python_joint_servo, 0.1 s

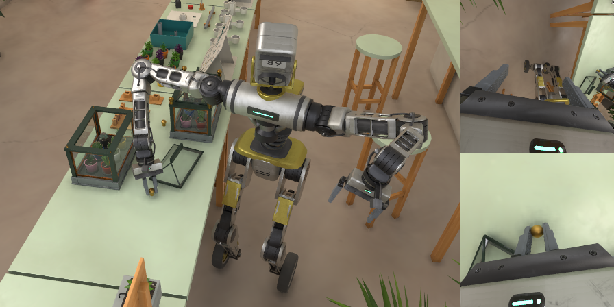R joints 58 94 -96 119 -100 37 -21, 308 -370 26, 24 24 -94, 71 -71 0, 23. L joints -35 117 51 83 -54 100 -162, 419 375 382, 0 -26 -97, 0 -97 26, 110. Torso joints 397. Base. Camera 1348 355 1315, -70 -27 -66, -39 92 4
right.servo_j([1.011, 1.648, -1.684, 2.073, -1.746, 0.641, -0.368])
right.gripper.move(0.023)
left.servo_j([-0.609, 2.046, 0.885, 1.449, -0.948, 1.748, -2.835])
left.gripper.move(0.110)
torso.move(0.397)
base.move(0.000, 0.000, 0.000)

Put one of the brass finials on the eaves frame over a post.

right.servo_j([1.040, 1.701, -1.632, 2.108, -1.685, 0.708, -0.396])
right.gripper.move(0.000)
